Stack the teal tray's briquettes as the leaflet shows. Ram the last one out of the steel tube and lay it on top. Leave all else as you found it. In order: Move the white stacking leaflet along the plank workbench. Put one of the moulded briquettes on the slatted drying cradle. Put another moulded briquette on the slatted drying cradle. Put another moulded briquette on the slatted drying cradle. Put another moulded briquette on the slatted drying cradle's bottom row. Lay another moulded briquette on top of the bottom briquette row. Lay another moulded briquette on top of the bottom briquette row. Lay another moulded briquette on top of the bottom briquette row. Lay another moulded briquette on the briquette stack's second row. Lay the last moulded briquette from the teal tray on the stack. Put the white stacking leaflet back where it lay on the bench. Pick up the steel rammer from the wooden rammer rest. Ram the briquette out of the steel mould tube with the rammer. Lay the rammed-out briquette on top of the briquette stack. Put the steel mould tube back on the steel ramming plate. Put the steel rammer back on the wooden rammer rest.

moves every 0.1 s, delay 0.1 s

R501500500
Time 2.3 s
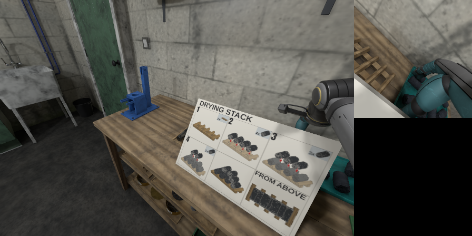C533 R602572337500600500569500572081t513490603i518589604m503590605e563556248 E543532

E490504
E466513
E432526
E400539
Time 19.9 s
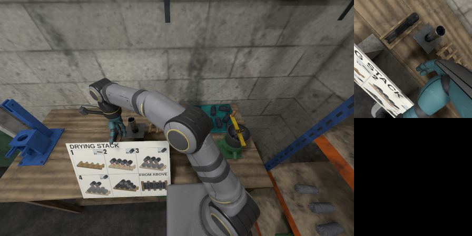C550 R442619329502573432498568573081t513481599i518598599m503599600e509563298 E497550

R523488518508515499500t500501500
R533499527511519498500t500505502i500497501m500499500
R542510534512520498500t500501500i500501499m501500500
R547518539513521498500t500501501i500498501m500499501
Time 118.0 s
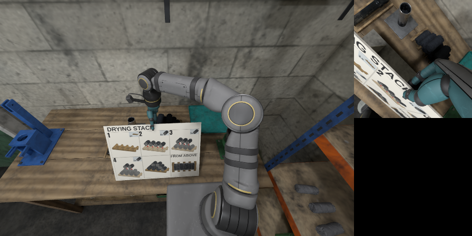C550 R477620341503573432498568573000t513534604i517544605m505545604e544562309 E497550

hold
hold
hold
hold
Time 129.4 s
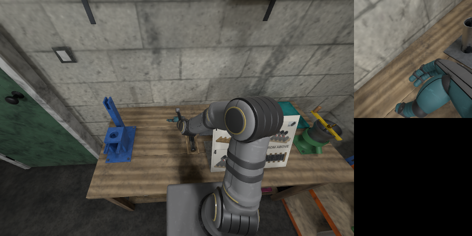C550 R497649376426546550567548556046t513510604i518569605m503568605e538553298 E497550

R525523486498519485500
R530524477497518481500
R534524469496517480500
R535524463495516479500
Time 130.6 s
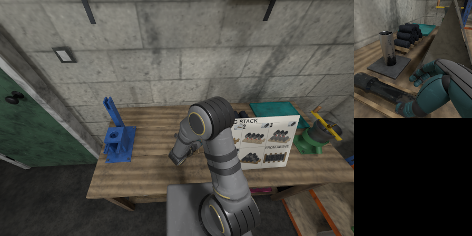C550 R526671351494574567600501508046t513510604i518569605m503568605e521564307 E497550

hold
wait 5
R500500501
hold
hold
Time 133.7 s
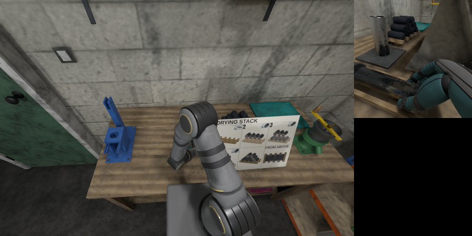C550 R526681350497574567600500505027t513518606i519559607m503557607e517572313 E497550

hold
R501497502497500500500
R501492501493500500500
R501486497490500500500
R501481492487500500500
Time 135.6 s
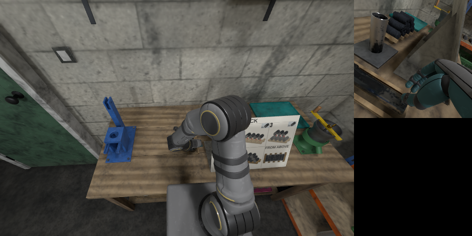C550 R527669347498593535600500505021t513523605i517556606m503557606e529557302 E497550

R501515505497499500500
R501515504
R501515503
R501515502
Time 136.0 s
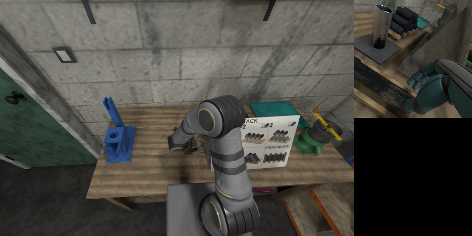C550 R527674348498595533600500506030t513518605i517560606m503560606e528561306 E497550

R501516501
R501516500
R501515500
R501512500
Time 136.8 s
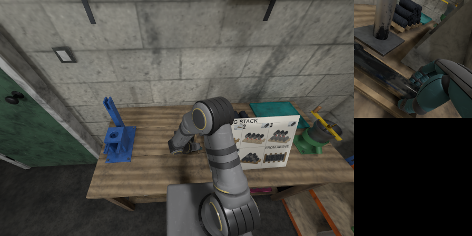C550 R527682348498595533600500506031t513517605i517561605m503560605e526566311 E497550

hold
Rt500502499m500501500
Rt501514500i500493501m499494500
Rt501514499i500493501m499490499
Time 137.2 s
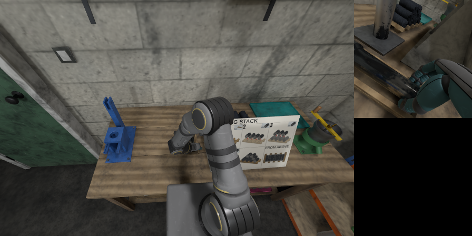C550 R527682348498595533600500506030t513519605i518561605m504560605e526566311 E497550

hold
Ri500493500m500489497
Ri500492500m501488496
Rm501487495
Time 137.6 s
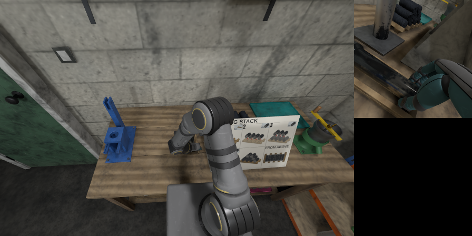C550 R527682348498595533600500506027t513519606i519559607m503558607e526566311 E497550

hold
hold
hold
hold
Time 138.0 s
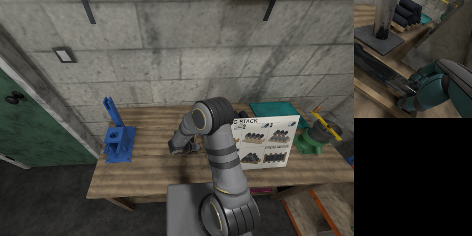C550 R527682348498595533600500506027t513518606i519558608m503556606e526566311 E497550

Rm501493499
hold
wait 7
R501497501496500500500
R500493500493500500500
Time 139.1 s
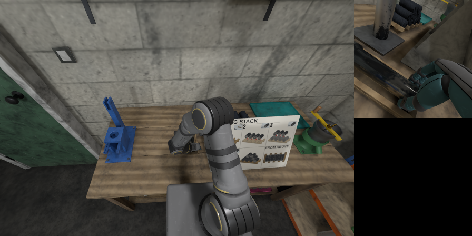C550 R527682348498595533600500506027t513518606i519558608m504557607e526566311 E497550

R501487496489500500500
R501481492487500499500
R502477490485500499500
R502473491483500498500
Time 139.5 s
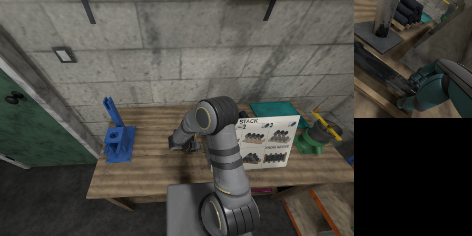C550 R527678346499598521600500506028t514518606i519558608m504557608e529563308 E497550

R501468495481500499500
R501468499481500499500
R500475501485500500500
hold
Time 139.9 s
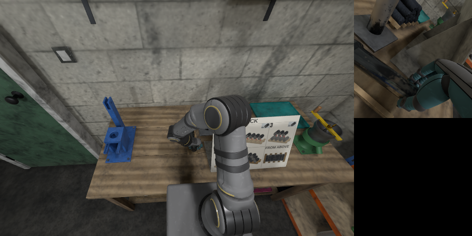C550 R527669344500600501600500506028t514518606i519558608m504557608e534559305 E497550

R501493500
hold
hold
hold
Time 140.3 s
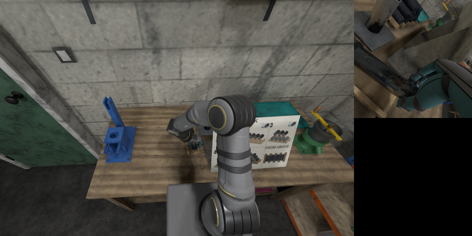C550 R527667344500600496600501506028t514518606i519558608m504557608e534559305 E497550

R500491503496500499500
R500485507491500499500
R500477513485500499500
R500473518482500499500
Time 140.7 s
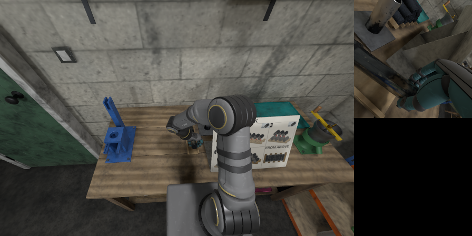C550 R527664346501599488600500506028t514518606i519558608m504557608e535560306 E497550

R499470521
R499469522495500500500
R499469524502500500500
R499470526506500501500
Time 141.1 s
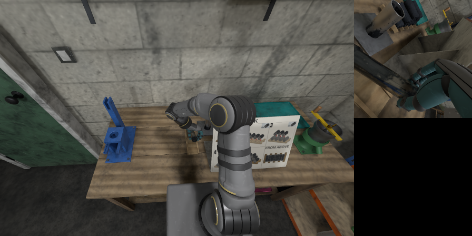C550 R527655353501598478600500506027t514518606i519559608m504557607e536561308 E497550

R499472528507500501500
R499474530507500501500
R499478530506500500500
R499482528506499500500
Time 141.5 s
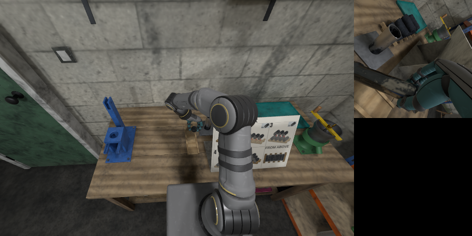C550 R526647362500599485600501506027t514518606i519559608m504556607e536561307 E497550

R500488520
R500493511
hold
hold
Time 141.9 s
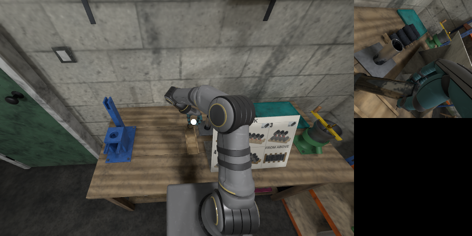C550 R526645367501599489600500507027t514518606i519559608m504556607e536561308 E497550

R501499500
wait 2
R500496508502501501500
R500493517504501501500
R500491525505501501500
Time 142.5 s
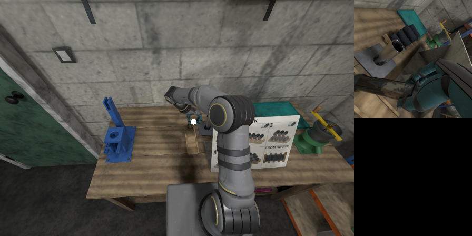C550 R526644369500600491600501506027t514518606i519559608m504556607e536562309 E497550

R500491529505500500500
R499493530502500500500
R499495530497500500500
R499497529492500500500
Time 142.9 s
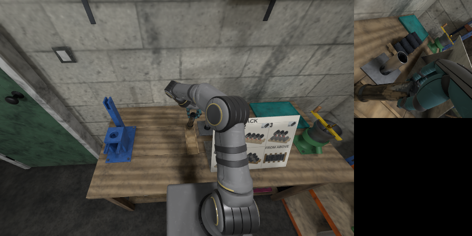C550 R526642379500600493600500506026t513518606i519559608m504555607e535567313 E497550

R499499527489500499500
R499500523488500499500
R500500518490500499500
R500500512492500500500
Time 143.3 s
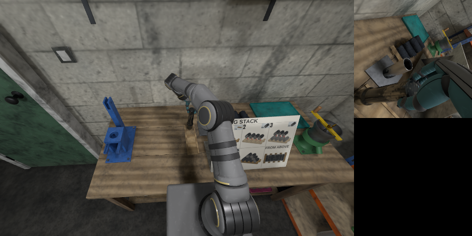C550 R525642386501598480600500506026t514518606i519559608m504554607e531579321 E497550

R501500507495500500500
hold
hold
hold
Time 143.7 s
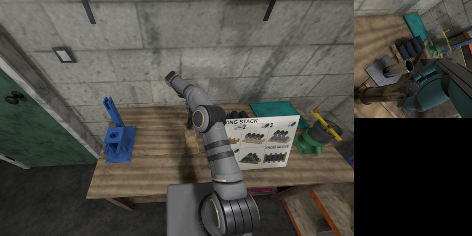C550 R525642388501597476600501506026t513518606i519559608m504554607e529585324 E497550

hold
R501500501t500510498i499495499m500496499
Rt500503500i500498500m500499500
R501501501t500499500i500501500m500501500
Rt500499500i500502500
Rt500499500i500502500m500502500
Rt501498500i500503500m500503500
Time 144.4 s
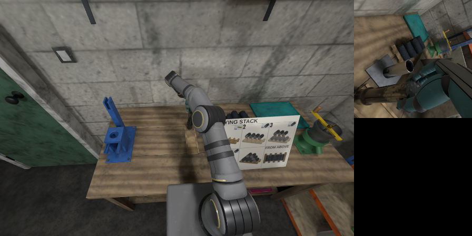C550 R525642388501597476600501506031t512515606i519560608m504556607e529585324 E497550

Rt501497499i500505499m500506499
Rt501494498i499508498m500509499
Rt500491498i499509498m500512499
Rt500488499i499512498m500515499
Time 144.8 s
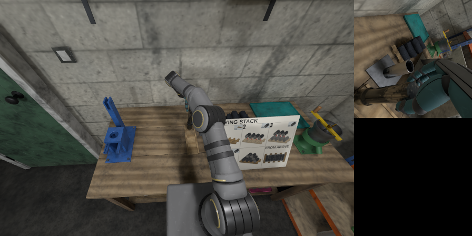C550 R525642388501597476600501506044t513510605i518568606m503565606e529585324 E497550

Rt499487499i499513499m500515499
Rt500492500
Ri500505500
Rt500499500i500501500
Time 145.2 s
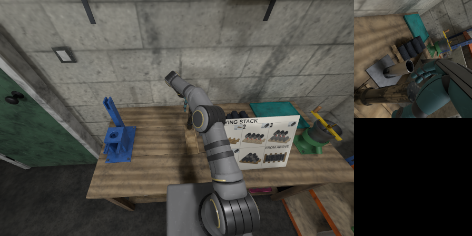C550 R525642388501597476600501506069t513499604i518580605m503579605e529585324 E497550

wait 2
R500499500
R500498500
R501496499
R502488497
R504479494501501501500
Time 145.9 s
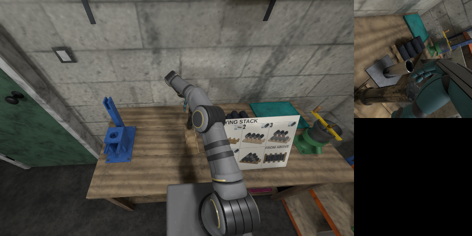C550 R525641388501597476600501506069t513499604i518580605m503580605e529584323 E497550

R507473488506504502500
R510473480512508504500
R514477475517512505500
R516483473519513506500
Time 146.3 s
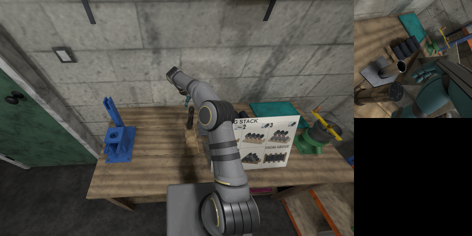C550 R527633384496599486600504499069t513499604i518580605m503580605e534571317 E497550

R516491477521512503500
R514498482522509500500
R512503487523506497500
R511506490524505495500
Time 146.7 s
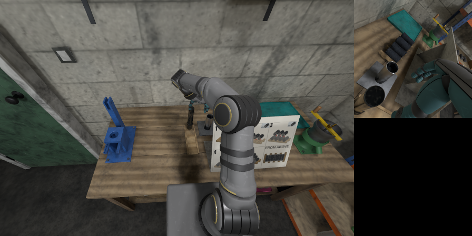C550 R532631378495599512599506489069t513499604i518580605m503580605e539558305 E497550

R511508492524504494500
R512510493524504493500
R513512494524504493500
R513514494525504494500
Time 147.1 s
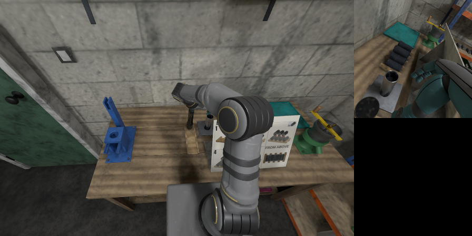C550 R536634377503592538599502486069t513499604i518580605m503580605e538553298 E497550

R513516495525504494500
R513517496525504494500
R512517497525504493500
R512517498525504493500
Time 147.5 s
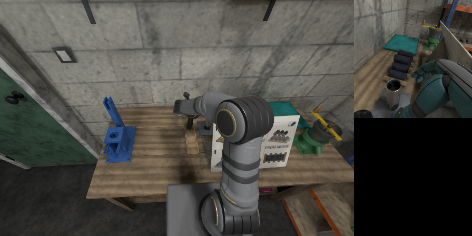C550 R540639376512578561598499482069t513499604i518580605m503580605e536553297 E497550

R511516498525504494500
R511516499525504494500
R511516500525504494500
R511517502525503494500
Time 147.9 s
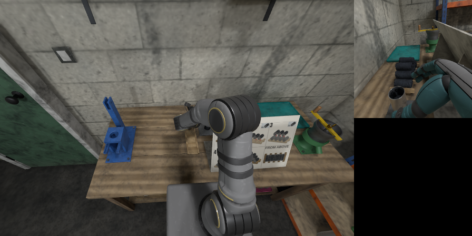C550 R544644376520557579597497477069t513499604i518580605m503580605e532557303 E497550

R513520505524500495500
R516523509522496497500
R520527514519490499500
R520528517516486501500
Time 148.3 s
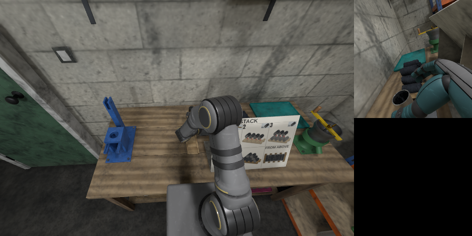C550 R549650379520535592598498479069t513499604i518580605m503580605e529566312 E497550

R518526517512485502500
R514521515508487502500
R510513510505492502500
R506507505502496501500
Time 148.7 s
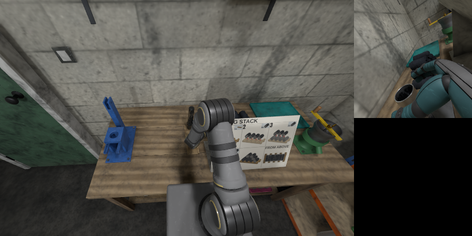C550 R553657384506524597600501494069t513499604i518580605m503580605e531573318 E497550

hold
hold
hold
R500502511
R500504522
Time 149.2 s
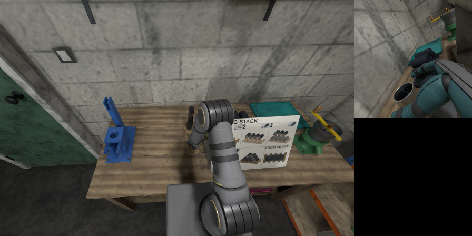C550 R554658384505523597600502495069t513499604i518580605m503580605e531574319 E497550

R501506530
R501507531
R502506527
R501505522
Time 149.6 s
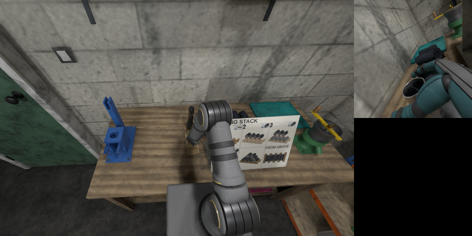C550 R554660393505523597600502495069t513499604i518580605m503580605e531579321 E497550

R501503514
hold
hold
hold
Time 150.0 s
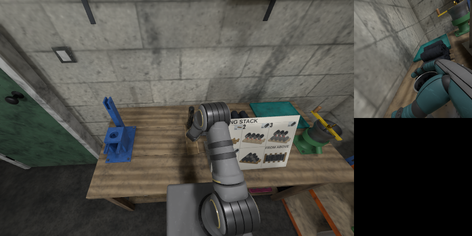C550 R554661398505523597600502495069t513499604i518580605m503580605e532581322 E497550

Rt501507500i500494500m500494500
Rt503519500i500492500m500488500
Rt502522501m499493503
Rt503526498i500496500m500485497
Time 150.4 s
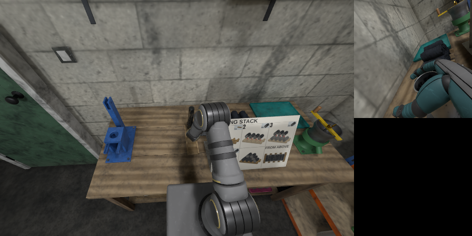C550 R554661398505524597600502495047t515513605i518573605m503571606e532581322 E497550

Rt503527494i500498500m500486497
Rt504527491m501485496
Rt504525489m501487495
Rt503523486m500487494
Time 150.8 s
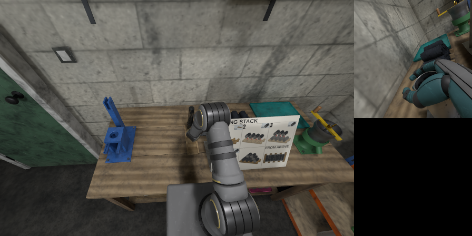C550 R554661398505524597600502495009t518542598i518571605m504555602e532581322 E497550

Rt502521484i500499500m500487493
Rt501521483i500498500m500488493
Rt501520482i500497500m501489493
Rt500519482i500497500m501489492
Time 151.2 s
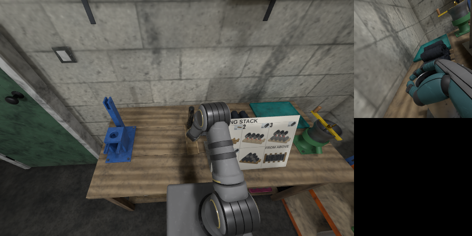C550 R554661398505524597600501495000t519547595i518571605m504547596e531581322 E497550

Rt499518484i500497500m500490492
Rm500490492
R501494498
R503482495
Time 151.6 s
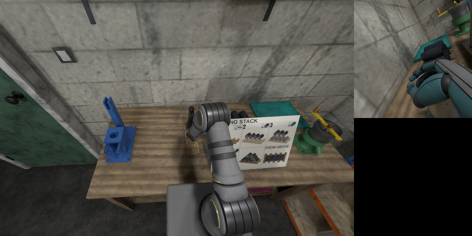C550 R554660398505524597600502495000t518545594i518569605m504542590e532580322 E497550

R500468489
R493454483i500503500
R483447478i500504500
R474443476i500503500
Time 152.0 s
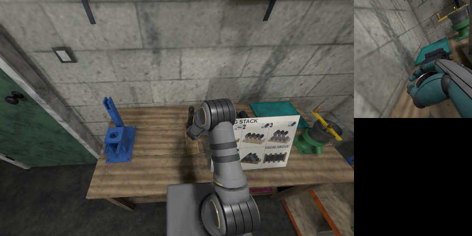C550 R552649393505523597600502495000t518545594i518570605m504542590e532570315 E497550

R469443477501498500500i500501500
R467445479501495499500
R467446482501489498500
R468447484502484497500
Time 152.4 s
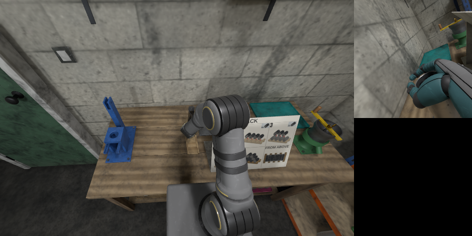C550 R542631386500523597600501499000t518545594i518572605m504542590e531557302 E497550

R469449487502480496500
R471452489502479496500
R475458492502481496500
R479465494502485497500
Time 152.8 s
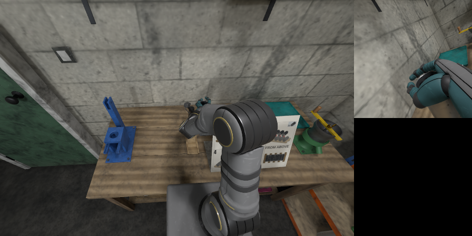C550 R531615383480521596598497521000t518546594i518572605m504542590e534548287 E497550

R486475496501489498500
R492486498
hold
hold
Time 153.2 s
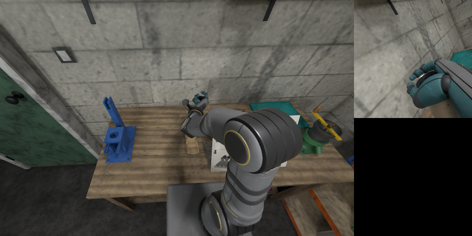C550 R527609381471520594595495530000t518546594i518572605m504542590e535546280 E497550

hold
hold
R496499512
R491498524499500500500
R485498537498500500500
